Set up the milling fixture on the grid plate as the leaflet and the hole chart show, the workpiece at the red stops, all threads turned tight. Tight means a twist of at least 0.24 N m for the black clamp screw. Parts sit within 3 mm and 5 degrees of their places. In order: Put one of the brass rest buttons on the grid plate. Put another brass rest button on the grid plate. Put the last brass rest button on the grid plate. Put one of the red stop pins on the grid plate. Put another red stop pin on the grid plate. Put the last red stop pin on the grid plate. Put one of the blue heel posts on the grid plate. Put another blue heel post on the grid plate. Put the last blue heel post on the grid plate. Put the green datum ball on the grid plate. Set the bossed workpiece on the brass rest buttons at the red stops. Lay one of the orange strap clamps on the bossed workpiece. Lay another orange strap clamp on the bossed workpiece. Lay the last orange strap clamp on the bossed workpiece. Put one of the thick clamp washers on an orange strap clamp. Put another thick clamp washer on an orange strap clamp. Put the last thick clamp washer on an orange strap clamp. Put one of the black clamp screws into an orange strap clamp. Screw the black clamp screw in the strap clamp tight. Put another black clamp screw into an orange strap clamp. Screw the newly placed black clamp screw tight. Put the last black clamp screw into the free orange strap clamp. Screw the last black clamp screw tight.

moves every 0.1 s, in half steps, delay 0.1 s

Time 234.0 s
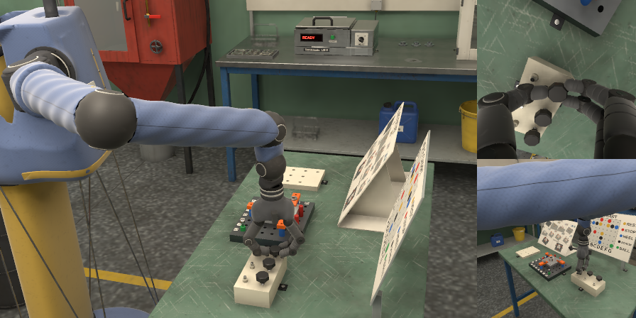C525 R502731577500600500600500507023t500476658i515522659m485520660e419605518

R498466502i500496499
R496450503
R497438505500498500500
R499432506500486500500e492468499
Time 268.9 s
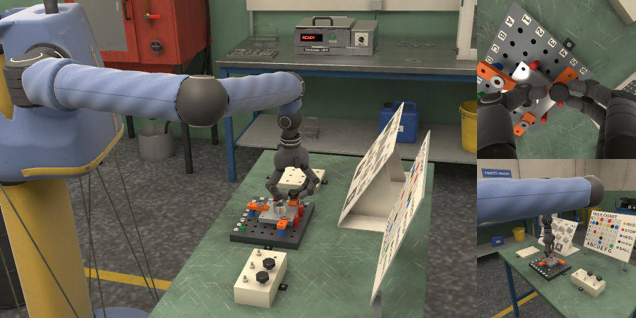C525 R520728649501600500592499540031t500473658i515527660m485526659e463614562

R500496500498406500500i500499500e501476504
R502494502500404500500
R500498502500404500500
R500498502498406500500e504478510
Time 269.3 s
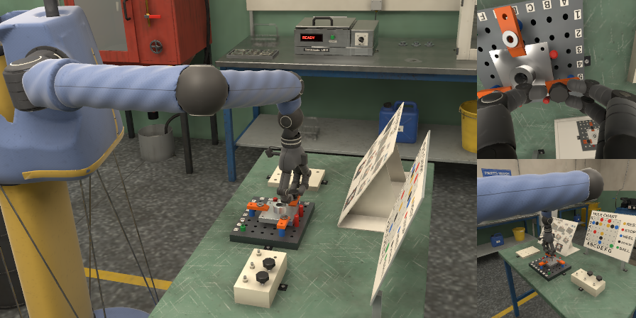C525 R521728649501600500534500594030t500474658i515526660m485526659e463607563

R500496502498406500500
R500496502498404500500e501472508
R498496502500402500500
R499496504500400500500
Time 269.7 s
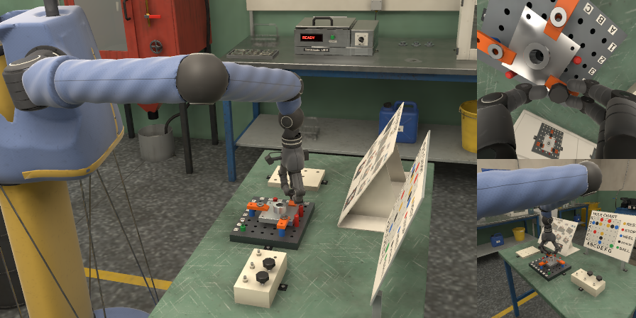C525 R521728649501600500463501593030t500474658i515526660m485526659e463601566

R499498504498402500500e505474515
R501496504498402500500t500499500
R500496502498400500500e503470516
R499496504500402500500
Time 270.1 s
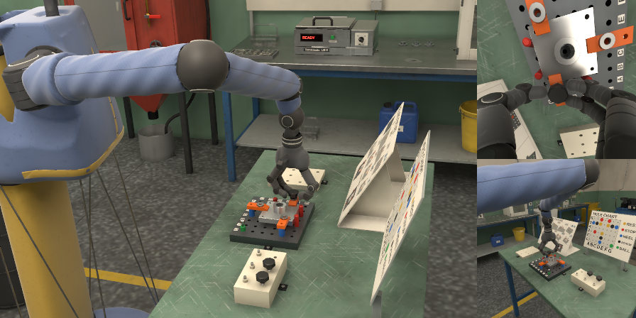C525 R521728649501600499414501550030t500473658i515526660m485526659e464596568

R497498505500402500500e503472518
R498496502498402500500
R499496504498402500500
R499496504500400500500e501470518
